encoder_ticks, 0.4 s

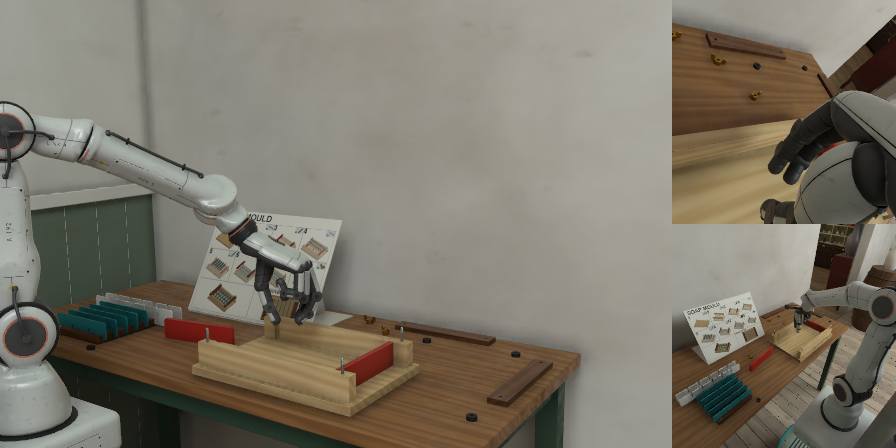R joints 26 -7 124 -40 36 37, 508 -260 118, 1 -3 -100, 65 -76 3, 28, tips 21 42 177, 34 91 178, 9 91 178, -14 58 93, -30 56 85. Torso joints 400. Base. Camera -674 -1200 558, 81 56 -16, 56 -83 -2
2339,1971,3456,1592,2454,2464,28,21,42,177,34,91,178,9,91,178,-14,58,93,-30,56,85,400,0,0,2048

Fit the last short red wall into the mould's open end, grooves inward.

2274,1914,3519,1762,2392,2250,28,22,41,177,34,91,178,9,91,178,-14,58,93,-30,56,84,400,0,0,2048
